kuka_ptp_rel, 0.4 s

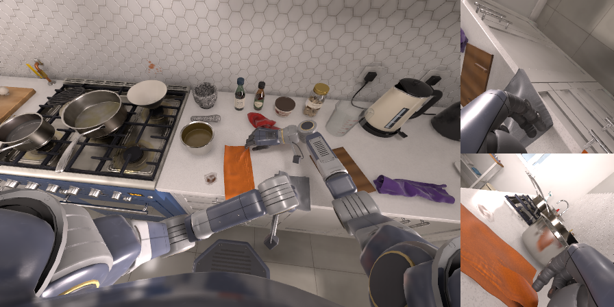R joints 25 42 -51 49 98 -73 -106, 539 -41 468, 15 47 -87, -13 88 45, 12, tips 15 28 124, 15 66 125, 6 44 74, -10 40 66, -22 39 59. L joints -40 20 -28 101 -1 -97 -33, 299 -111 516, 37 35 -86, -1 93 37, 35, tips 15 -22 124, 24 -72 126, 6 -72 125, -10 -40 66, -21 -39 59. Torso joints 724. Base. Head 6 57. Camera 103 5 1095, 54 5 -84, 10 -100 0

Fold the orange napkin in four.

R: PTP_REL {A1 -3.54, A2 -0.34, A3 6.43, A4 -11.36, A5 9.42, A6 -5.43, A7 -10.13}
R: GRIP(7.5)
R: SET_thumb({thumb_x 0.1, thumb_y 0.9, thumb_z 1.0})
R: SET_index({index_x 0.0, index_y -0.6, index_z 1.1})
R: SET_middle({middle_x -0.8, middle_y -0.1, middle_z 0.2})
L: GRIP(35.2)
